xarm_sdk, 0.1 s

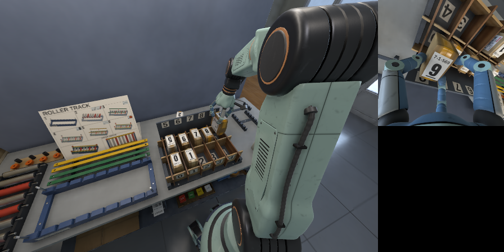R 377 -214 1067, 1 12 -99, 18 98 12, 56, tips 0 -41 147, 27 19 146, -28 19 146. Base. Head -30 47. Camera 41 170 1528, 58 -34 -74, -51 -86 0
arm.set_servo_cartesian([377.3, -214.1, 1066.7, 173.4, -0.4, 169.6])
arm.set_gripper_position(335)
arm.move_thumb(0.0, -40.6, 146.8)
arm.move_index(27.5, 19.3, 145.9)
arm.move_middle(-27.6, 19.4, 145.7)
base.move(0.0, 0.0, 0.0)
head.move(-30.4, 47.4)

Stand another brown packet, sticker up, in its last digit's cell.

arm.set_servo_cartesian([377.3, -214.8, 1044.6, 176.7, 0.0, 169.5])
arm.set_gripper_position(246)
arm.move_thumb(0.0, -28.9, 144.1)
arm.move_index(22.0, 13.1, 143.9)
arm.move_middle(-22.4, 11.7, 143.6)
head.move(-30.4, 47.3)
